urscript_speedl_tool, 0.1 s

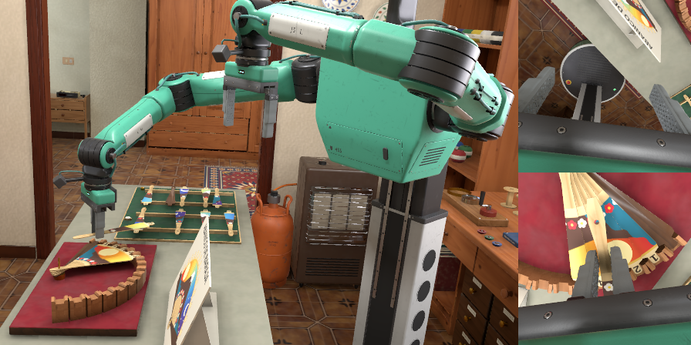R -374 560 1311, 0 100 0, -60 0 80, 15. L -8 212 1083, 0 100 0, -67 0 75, 110. Base. Camera 672, 2 27 96, 100 -7 0

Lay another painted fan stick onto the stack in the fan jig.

speedl(in_tool([0.177, -0.167, 0.012, 0.05, 0.05, 0.80]), a=5) # right
rq_move(255) # right
speedl(in_tool([0.000, 0.000, 0.000, 0.00, 0.00, 0.00]), a=5) # left
rq_move(0) # left
set_base([0.000, 0.000, 0.00])
